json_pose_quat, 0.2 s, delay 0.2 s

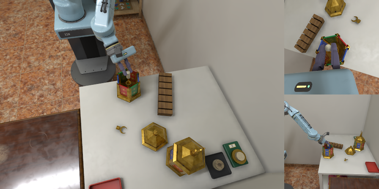R 631 233 166, 70 30 -64, 38 -92 -1, 16. Camera 1030 180 707, -45 15 -88, 24 97 5
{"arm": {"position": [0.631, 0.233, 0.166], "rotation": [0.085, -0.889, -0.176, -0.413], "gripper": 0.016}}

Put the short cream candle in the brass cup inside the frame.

{"arm": {"position": [0.630, 0.233, 0.161], "rotation": [0.082, -0.890, -0.178, -0.412], "gripper": 0.010}}
